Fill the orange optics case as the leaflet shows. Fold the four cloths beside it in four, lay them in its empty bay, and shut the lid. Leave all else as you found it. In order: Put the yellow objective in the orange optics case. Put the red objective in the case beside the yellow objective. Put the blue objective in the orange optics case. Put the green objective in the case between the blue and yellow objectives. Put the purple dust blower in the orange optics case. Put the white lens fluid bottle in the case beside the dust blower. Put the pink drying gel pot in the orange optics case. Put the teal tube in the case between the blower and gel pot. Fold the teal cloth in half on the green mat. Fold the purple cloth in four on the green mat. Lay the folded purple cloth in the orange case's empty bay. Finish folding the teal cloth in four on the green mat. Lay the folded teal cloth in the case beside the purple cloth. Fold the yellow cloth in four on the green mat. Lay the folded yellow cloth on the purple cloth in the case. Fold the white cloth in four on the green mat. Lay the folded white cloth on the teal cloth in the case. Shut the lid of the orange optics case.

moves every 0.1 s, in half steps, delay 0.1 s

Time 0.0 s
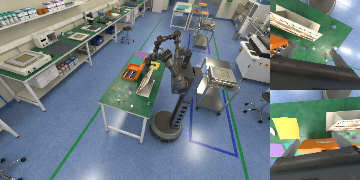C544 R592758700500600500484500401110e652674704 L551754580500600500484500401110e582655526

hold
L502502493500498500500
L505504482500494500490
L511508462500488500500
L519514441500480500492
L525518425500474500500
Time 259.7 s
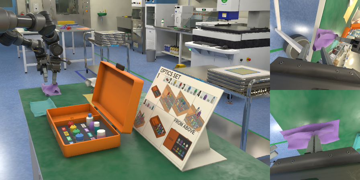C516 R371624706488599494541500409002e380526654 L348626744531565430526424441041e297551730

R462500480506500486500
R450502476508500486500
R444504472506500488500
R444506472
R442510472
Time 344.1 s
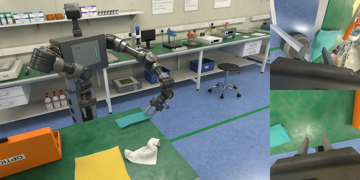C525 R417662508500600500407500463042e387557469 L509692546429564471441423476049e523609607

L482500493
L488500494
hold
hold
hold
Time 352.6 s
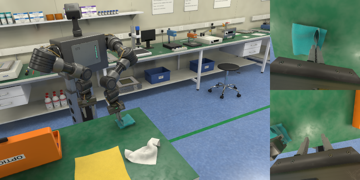C525 R417662508500600500407500463042e387557469 L462685524516599506409517463002e484584559

L496500498500500498515
L494500498500500500500
L492500496500500500515
L488500496
L486502496500500500503
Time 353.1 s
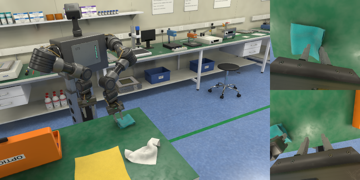C525 R417662508500600500407500463042e387557469 L461685523516598506409517463033e482584559

L484506495
L482508493
L482510493
L482508493
L486492494498500504500
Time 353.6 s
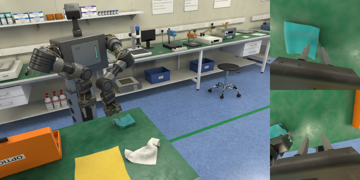C525 R417662508500600500407500463042e387557469 L456687522516598507409517463034e478586557

L490474496498500506500
L498458498496500508500
L504450502496500512500
L528448513496500512500
L555452524496500510500
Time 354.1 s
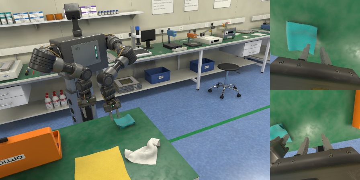C525 R417662508500600500407500463042e387557469 L456677521509600504408510463034e483581559

L575454529496500508500
L583458533496500508500
L585464535498500508500
L585470537498500508500
L587476537e566472564
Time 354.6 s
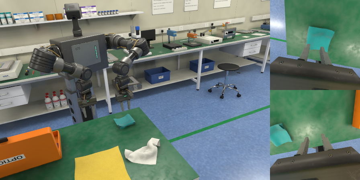C525 R417662508500600500407500463042e387557468 L476666530501600501407502463034e505572572

L589484539
L591490541
L593494541
L591494539
L591496541
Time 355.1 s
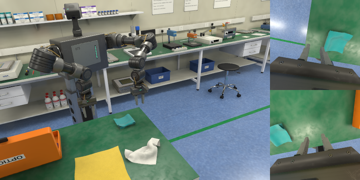C525 R417662508500600500407500463042e387557469 L500663540500600500407500462034e520567589

L593496541
L589494539
L583494537
L577496535
L557498524
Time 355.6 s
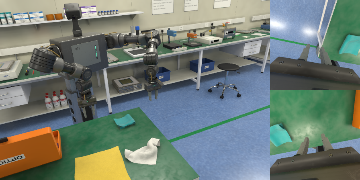C525 R417662508500600500407500463042e387557469 L522662550500600500407500462034e529566604

L535498515
L516498507e502490508
hold
hold
hold
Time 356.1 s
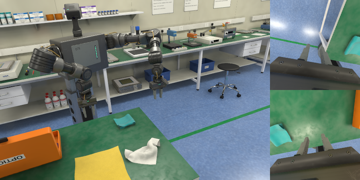C525 R417662508500600500407500463042e387557469 L531661554500600500407500462034e531564608

R510500506
R526504511
R551508518
R571512526
R585514533
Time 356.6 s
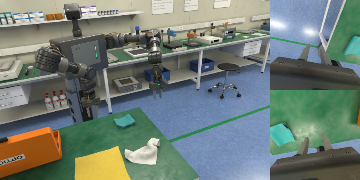C525 R425663510500600500407500463042e392558471 L531661553500600500407500462034e531564608

R591514537e576512545
R593514535e572510548
R595514537e570514552
R593514537e566520554
R593514535e564520560
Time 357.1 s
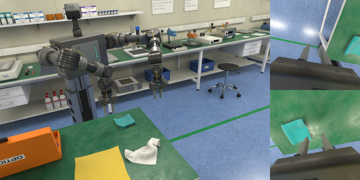C525 R450667520499600500407499463042e412562483 L531661553500600500407500462034e531564608

R593516535e560518562
R593514535
R587512533
R577512529
R557510522
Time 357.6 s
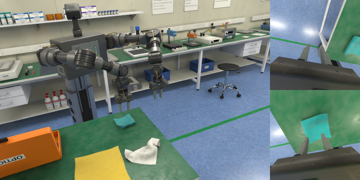C525 R474671529499600500407499463042e428567501 L531661554500600500407500462034e531564608

R534506513
R516502505
hold
hold
hold
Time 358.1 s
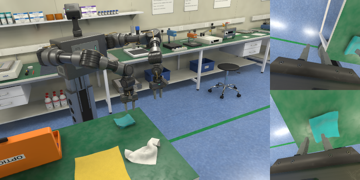C525 R481672532500600500407499463042e433570509 L531661553500600500407500462034e531564608

R500506500
R500516500
R498532500
R498544502
R498548502
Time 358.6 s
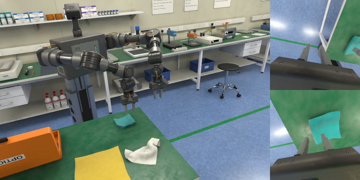C525 R480677532500600500407500463042e433573509 L531661554500600500407500462034e531564608

R498544502e498546502 L500500500
R500534502
R498526500
R500520498
R500520500
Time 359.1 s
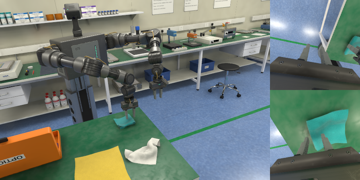C525 R480686532500600500407500463042e434583510 L531662553500600500407500462034e531564608

R500520500
R500516500e496522500
R500510500e496520498
R498508500e496516498
hold
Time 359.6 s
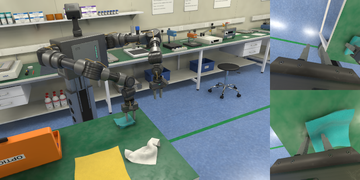C525 R480690532500600500407500463042e433588511 L531662553500600500407500462034e531564608

hold
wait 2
R498500500500500500495
R496500498502500500490
R496500498
R496502498500500500495
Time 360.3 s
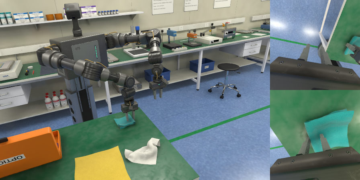C525 R480690532500600500407500463032e433588510 L531662554500600500407500462034e531564608

R496502498
R496500498500500500494
R496500498
R494502498500500500495
R494502498
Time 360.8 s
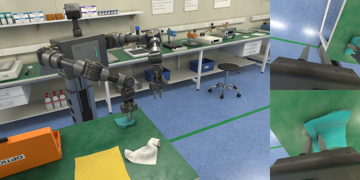C525 R479690532500600500407500463022e432588509 L531662554500600500407500462034e531564608

R494500498500500500495
R494500498
R496502496500500500495
R496502496
R494502496500500500494
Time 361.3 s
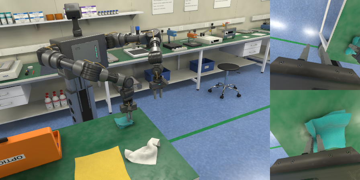C525 R478690531500600500407500462013e432588508 L531662554500600500407500462034e531564608

R494500496500500500494
R496502498500500502495
R498502498500500502495
R498502500500500500495
hold
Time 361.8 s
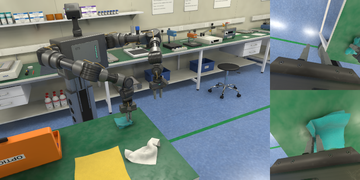C525 R477690531500600500407500462008e431588507 L531661553500600500407500462034e531564608

R498502500
hold
hold
R496498500500500502490
R496492498
R496482498500500500500
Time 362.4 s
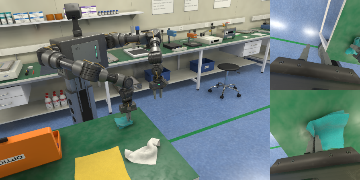C525 R477690531500600500407500463004e431588507 L531662554500600500407500462034e531564608

R492474496
R488466494
R484462493500498500500
R476456489
R467450485500496500500
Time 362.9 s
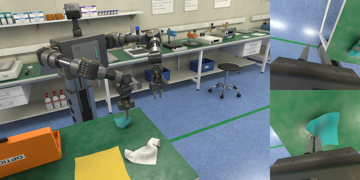C525 R474683529500600500408500462004e429583502 L531661553500600500407500462034e531564608

R461446479500494500500
R459448477500494502500
R451446474500488502500
R441442466500482502500e452442450
R428440458500476500500e442438448
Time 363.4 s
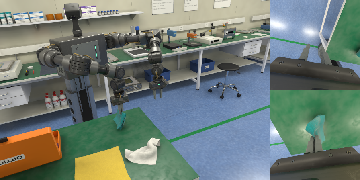C525 R464669524500600500410500456004e421571491 L531662553500600500407500462034e531564608

R420438453500470500500
R416438449502466502500
R416444449502468502500
R420454449500468502500
R420462449500466502500
